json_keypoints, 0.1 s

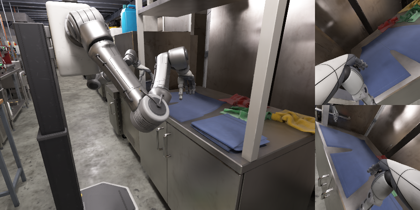R 528 -218 1023, 0 0 -100, 86 50 0, 104, tips 9 -10 133, 25 112 135, 6 113 135, -11 113 131. L 528 270 1003, 0 0 -100, -100 0 0, 104, tips 9 10 133, 25 -112 135, 6 -113 135, -11 -113 131. Base. Camera -22 -961 1280, 44 84 -32, 88 -47 -2
{"right": {"points": [527.7, -218.1, 1142.8, 474.3, -249.4, 1022.8, 581.3, -187.3, 1022.8], "thumb": [8.7, -10.1, 133.0], "index": [24.8, 112.4, 134.9], "middle": [6.5, 112.8, 135.3], "ring": [-11.4, 113.2, 131.3]}, "left": {"points": [527.4, 270.1, 1122.7, 465.7, 270.2, 1002.6, 589.4, 270.2, 1002.7], "thumb": [8.8, 10.0, 133.1], "index": [24.9, -112.4, 134.9], "middle": [6.5, -112.6, 135.3], "ring": [-11.4, -113.1, 131.3]}, "base": [0.0, 0.0, 0.000]}

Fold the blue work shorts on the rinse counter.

{"right": {"points": [527.4, -217.9, 1143.0, 474.2, -249.0, 1022.9, 581.2, -186.9, 1023.1], "thumb": [8.8, -9.9, 133.1], "index": [24.9, 112.2, 134.9], "middle": [6.5, 112.7, 135.4], "ring": [-11.4, 113.0, 131.4]}, "left": {"points": [527.4, 270.2, 1122.6, 465.6, 270.5, 1002.6, 589.3, 270.5, 1002.7]}, "base": [4.1, 0.1, 0.016]}
